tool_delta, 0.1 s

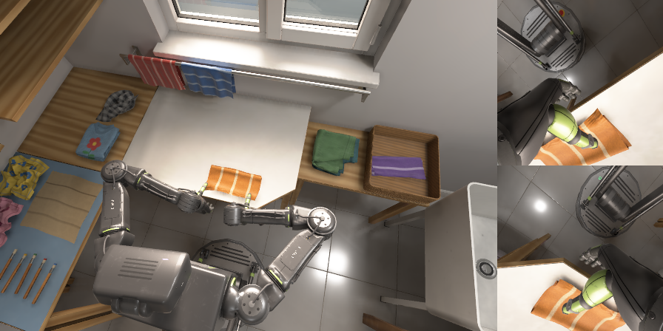R -75 1053 254, 20 62 76, -16 79 -60, 91, tips 15 -6 124, 21 99 126, 4 100 126, -12 99 121, -28 100 105. L -266 1052 306, 20 63 75, 15 -78 61, 90, tips 15 6 124, 21 -99 125, 4 -99 125, -13 -100 121, -28 -99 105. Base. Camera 1887, -6 92 39, 100 7 0

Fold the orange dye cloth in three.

R499503503500500500499t500500500i500499500m500500500r500500500l500500500 L499497502499500500499t500500500i500500500m500500500r500500500l500501500 B500500500
